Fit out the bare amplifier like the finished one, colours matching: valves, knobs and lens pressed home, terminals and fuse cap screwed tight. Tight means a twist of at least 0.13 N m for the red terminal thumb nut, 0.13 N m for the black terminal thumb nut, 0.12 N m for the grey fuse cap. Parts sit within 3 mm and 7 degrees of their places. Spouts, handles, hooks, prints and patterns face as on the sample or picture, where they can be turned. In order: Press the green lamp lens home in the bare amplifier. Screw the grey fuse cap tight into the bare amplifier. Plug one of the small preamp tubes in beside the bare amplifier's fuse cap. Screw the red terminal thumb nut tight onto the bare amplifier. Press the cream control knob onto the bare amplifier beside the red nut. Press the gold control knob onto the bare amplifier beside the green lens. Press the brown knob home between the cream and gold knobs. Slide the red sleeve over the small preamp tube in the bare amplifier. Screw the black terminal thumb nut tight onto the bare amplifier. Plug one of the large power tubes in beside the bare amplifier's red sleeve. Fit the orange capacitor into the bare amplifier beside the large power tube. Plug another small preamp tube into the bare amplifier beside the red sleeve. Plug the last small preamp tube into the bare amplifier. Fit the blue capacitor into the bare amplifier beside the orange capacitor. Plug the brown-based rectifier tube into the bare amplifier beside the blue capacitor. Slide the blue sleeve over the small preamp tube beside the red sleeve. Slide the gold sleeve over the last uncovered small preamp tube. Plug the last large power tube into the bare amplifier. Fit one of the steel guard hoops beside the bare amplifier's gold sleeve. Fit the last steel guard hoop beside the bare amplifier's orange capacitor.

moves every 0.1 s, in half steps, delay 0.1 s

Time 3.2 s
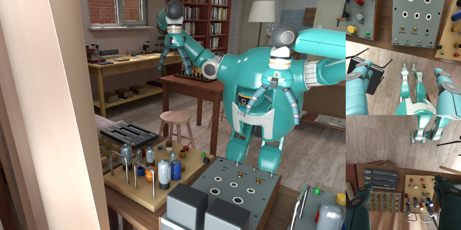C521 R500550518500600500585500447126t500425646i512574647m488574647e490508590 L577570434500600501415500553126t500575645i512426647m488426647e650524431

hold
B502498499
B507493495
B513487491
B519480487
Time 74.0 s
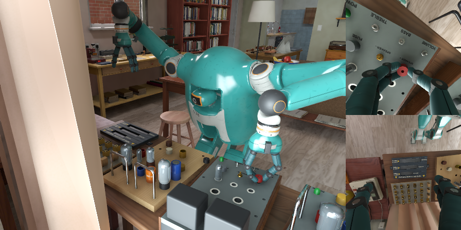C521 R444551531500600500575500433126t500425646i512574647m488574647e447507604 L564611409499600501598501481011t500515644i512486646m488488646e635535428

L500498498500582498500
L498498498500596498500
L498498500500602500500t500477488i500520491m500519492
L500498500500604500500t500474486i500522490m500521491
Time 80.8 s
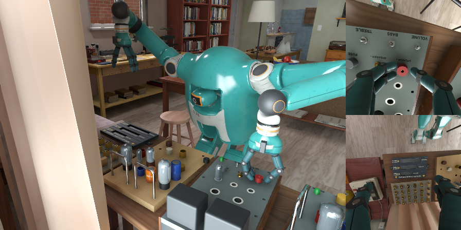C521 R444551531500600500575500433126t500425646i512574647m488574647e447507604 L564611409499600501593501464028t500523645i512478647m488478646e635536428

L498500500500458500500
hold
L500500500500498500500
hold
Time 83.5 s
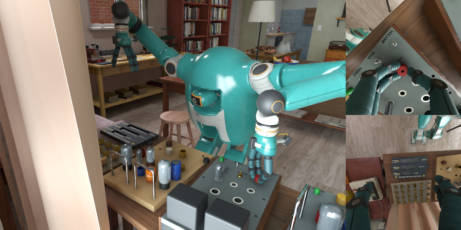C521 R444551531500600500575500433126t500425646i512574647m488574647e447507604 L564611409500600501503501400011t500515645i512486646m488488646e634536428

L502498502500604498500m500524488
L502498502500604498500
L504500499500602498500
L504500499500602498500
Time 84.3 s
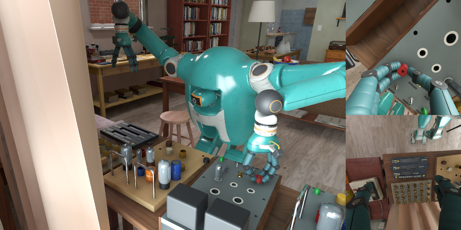C521 R444551531500600500575500433126t500425646i512574647m488574647e447507604 L563611409501600500400501495011t500515645i512486645m488488646e634537427

L503498497500604500500
L503498497498602500500e503488505
L503500497498602500500
L503500497500602498500
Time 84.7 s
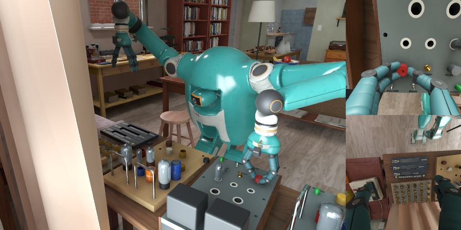C521 R444551531500600500575500433126t500425646i512574647m488574647e447507604 L564611410500600499432501573010t500515645i512486645m488488646e635536428

L502498498500602498500
L501500496500604500500
L501500496500604500500
L501498496498602500500
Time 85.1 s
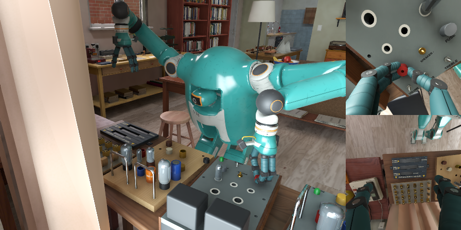C521 R444551531500600500575500433126t500425646i512574647m488574647e447507604 L564611410500600500494500600010t500515644i512486645m488488646e635536428

L502500498498602500500
L500500498500600498500
L500498498500590498500
L500498498500574500500
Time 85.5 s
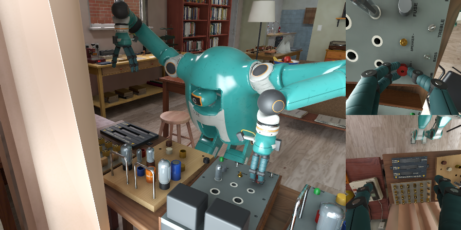C521 R444551531500600500575500433126t500425646i512574647m488574647e447507604 L564611409499600500564501577010t500515644i512486645m488488646e635536428

L500500498500544500500t500473484i500523489m500522489
Lt500478489i500518492m500518492
Lt500476488i500520491m500519491
Lt500473485i500522489m500521489
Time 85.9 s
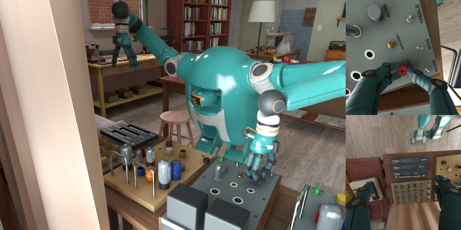C521 R444551531500600500575500433126t500425646i512574647m488574647e447507604 L564611409499600500587501550011t500515644i512486646m488488646e635536428

Lt500478489i500518492m500517492
L500500500500504500500t500492497i500506498m500506498
L500498500500506500500t500501500i500499500m500499500
Lt500502500i500498500m500498500
Lt500503500i500497500m500497500
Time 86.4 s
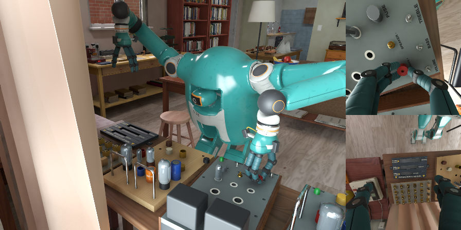C521 R444551531500600500575500433126t500425646i512574647m488574647e447507604 L564611409499600500588501548014t500517645i512484646m488487646e635536428

L500500500500498502500t500504500i500497500m500496500
L500500500500490502500t500506500i500494500m500491500
L500500502500466500500t500504500i500495500
L500500502500440500500
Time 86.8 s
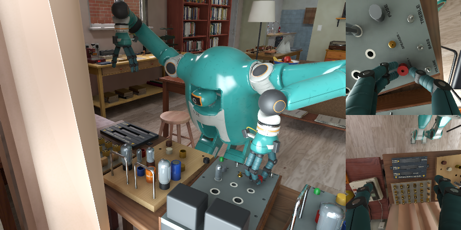C521 R444551531500600500575500433126t500425646i512574647m488574647e447507604 L564611409498600500585501553024t500522645i512480646m488481646e636536429

L498500500500418502500
L498500500500404502500m500500501
L498500500500400500500
L500500500500398500500
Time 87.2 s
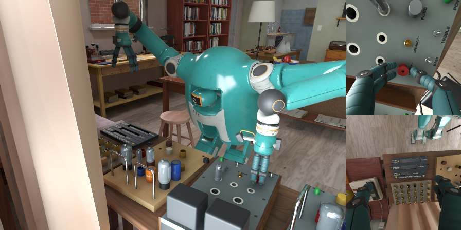C521 R444551531500600500575500433126t500425646i512574647m488574647e447507604 L564611409499600499527501596028t500523645i512478646m488478647e635536428

L500500500500396502500
L498500500500396502500e496494499
L498500500500398502500
L498498500500398500500
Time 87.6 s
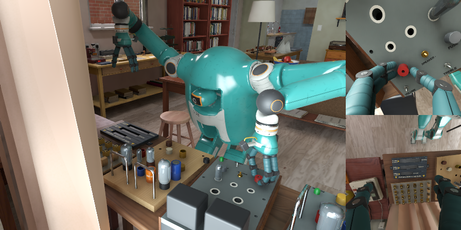C521 R444551531500600500575500433126t500425646i512574647m488574647e447507604 L563611409500600499452501588028t500523645i512478646m488478647e635536428

L500502500500398500500
L498500498498398502500
L500500498500398502500
L500500498500398500500
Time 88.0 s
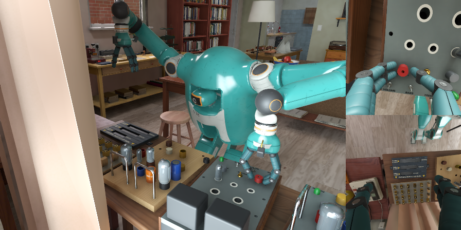C521 R444551531500600500575500433126t500425646i512574647m488574647e447507604 L563611409500600498408501538028t500523645i512478646m488478647e634536428

L500500498500398500500
L500500500500396502500
L500500500500396502500
L500500498500396500500
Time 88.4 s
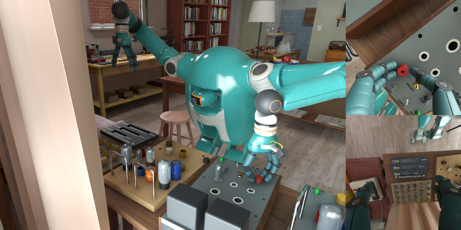C521 R444551531500600500575500433126t500425646i512574647m488574647e447507604 L563611409501600500407501463028t500523645i512478646m488478647e634537427

L500500498500398500500
L502500500500398502500
L502500500500396502500
L502500500500396500500
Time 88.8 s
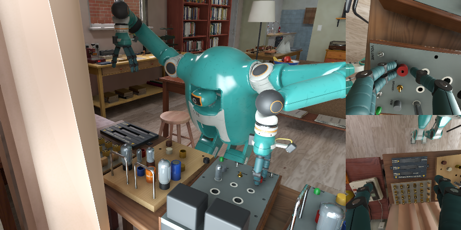C521 R444551531500600500575500433126t500425646i512574647m488574647e447507604 L564611409501600501469501405028t500523645i512478646m488478647e634537427

L502500500500398500500
L502500500500398502500
L502500500500398502500
L500500502500398500500e498488502
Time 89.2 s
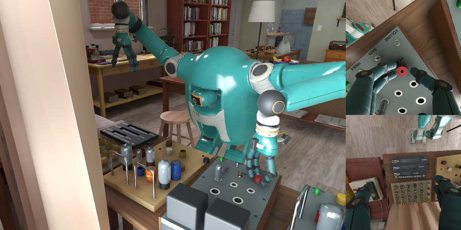C521 R444551531500600500575500433126t500425646i512574647m488574647e447507604 L564611409500600502535502406028t500523645i512478646m488478647e634537428

L500500502500398500500
L500498500500400502500
L502502502500410502500
L502500500500426500500
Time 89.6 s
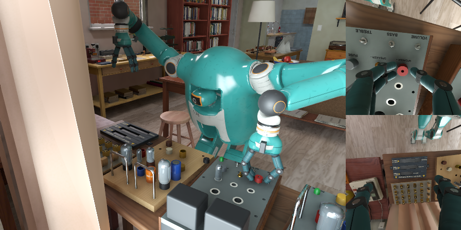C521 R444551531500600500575500433126t500425646i512574647m488574647e447507604 L564611409499600501593502463028t500523645i512478646m488478647e635535429

L500500500500458500500
L498500500500486500500
L500500500500498500500
hold
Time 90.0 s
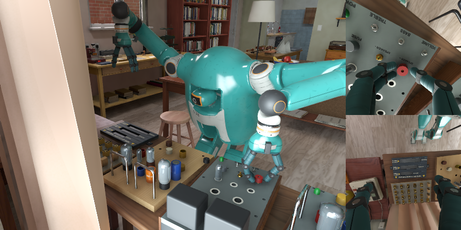C521 R444551531500600500575500433126t500425646i512574647m488574647e447507604 L564611409499600501598501481028t500523645i512478646m488478647e635535428

Lt500497501i500503501m500505500
Lt500496501i500504501m500506500
hold
Lt500495500i500506500m500506500
Lt500494500i500506500m500506500
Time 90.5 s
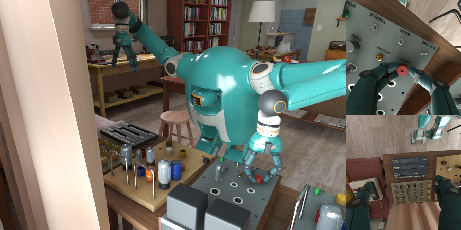C521 R444551531500600500575500433126t500425646i512574647m488574647e447507604 L564611409499600501598501481019t500519646i512482647m488484647e635535429

Lt500494500i500506500m500506500
Lt500499499i500502499m500502499
Lt500487494i500511495m500511495
Lt500475486i500520490m500520490
Lt500467480i500527487m500527486
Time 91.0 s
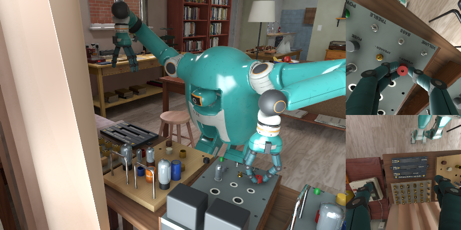C521 R444551531500600500575500433126t500425646i512574647m488574647e447507604 L564611409499600501598501481014t500516646i512484647m488486647e635535429

L500498500500504500500
L500498500500530500500
L500498500500558500500
L498498500500582498500t500470482m500525487
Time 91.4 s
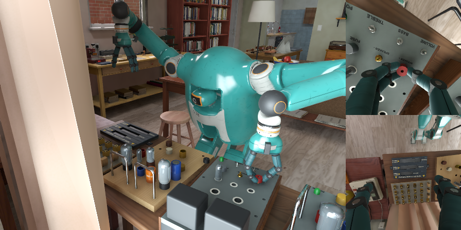C521 R444551531500600500575500433126t500425646i512574647m488574647e447507604 L564612409499600501596502472010t500514644i512485646m488488646e635535428

L498498500500592498500
L500500502500480500500
Li500528487m500521489
hold
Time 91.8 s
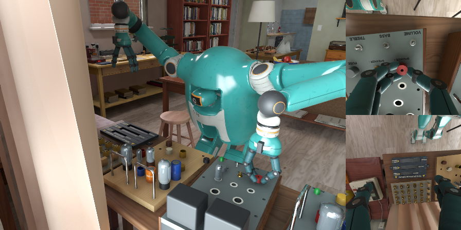C521 R444551531500600500575500433126t500425646i512574647m488574647e447507604 L564612408499600501582501443010t500514644i512484647m488491646e635536428

hold
hold
L500500502500528500500
L500500502500552500500
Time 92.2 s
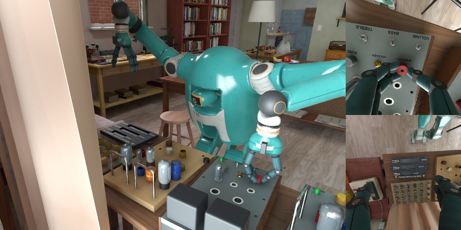C521 R444551531500600500575500433126t500425646i512574647m488574647e447507604 L564612408499600501587502450010t500514644i512485646m488490646e635536428

L500500502500538500500
hold
Lt500469482i500529486m500519490
L503500503502502498500
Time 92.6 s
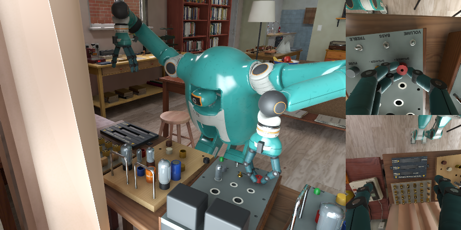C521 R444551531500600500575500433126t500425646i512574647m488574647e447507604 L564612408498600501574502432009t500514644i512484647m488492645e635536428

hold
hold
L501500506500520500500
L501500506500538500500
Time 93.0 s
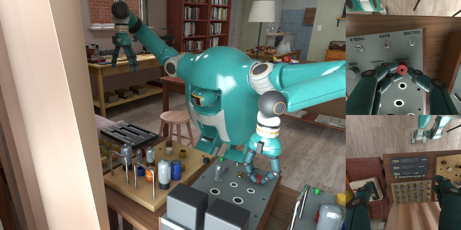C521 R444551531500600500575500433126t500425646i512574647m488574647e447507604 L564612408499600502573502432009t500514644i512484647m488492645e634536428

L501500506500530498500
L503500505i500530485m500516491
hold
hold
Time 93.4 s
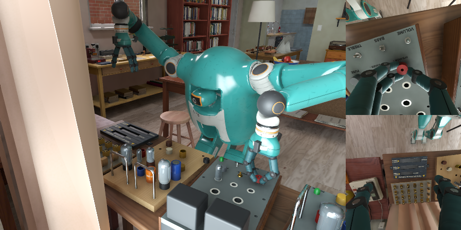C521 R444551531500600500575500433126t500425646i512574647m488574647e447507604 L563612408499600502560502420008t500514644i512483647m488494645e634536428

L500500502500500500500m500514492
hold
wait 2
L500500500500500500500
hold
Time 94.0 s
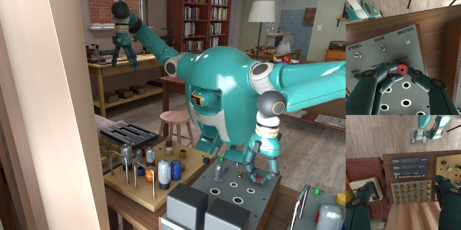C521 R444551531500600500575500433126t500425646i512574647m488574647e447507604 L563612408499600502560502420008t500513644i512483647m488494645e634537427

Li500531484m500514493
hold
L500500502t500478489i500523490m500510495
L503500503500498500500t500493498i500507498m500503499
L503500505t500501500i500499500m500499500
L503500505t500502500i500498500m500498500
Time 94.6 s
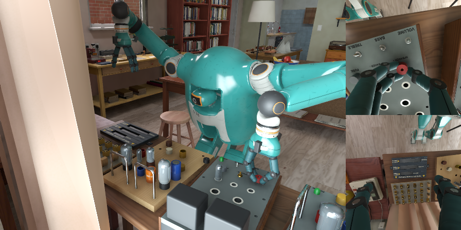C521 R444551531500600500575500433126t500425646i512574647m488574647e447507604 L563611408499600502562502421010t500515645i512482647m488493646e634536428

L503500505500500500500t500503499i500497500m500497499
Lt500503500i500496500m500495500
L503498503t500511500i500492500m500483501
L503486505500504498500i500495500m500479501
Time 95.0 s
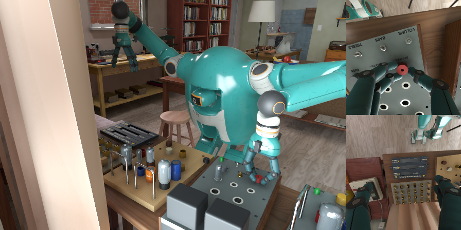C521 R444551531500600500575500433126t500425646i512574647m488574647e447507604 L563612408499600502562502421019t500520645i512478647m488490645e634536428

L500474508500512500500t500506501m500477501
L486464513500532500500m500489500
L474462522502550500500m500499500
L464472530502564500500m500504501
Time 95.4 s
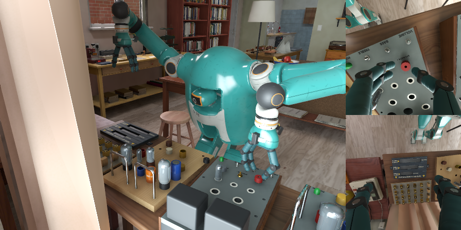C521 R444551531500600500575500433126t500425646i512574647m488574647e447507604 L562606411500600502548502412037t500526646i512475647m488470646e634535428

L460486535500572500500m500505501
L459496537500576500500t500501500
L457500538500576500500
L457504538502576500500
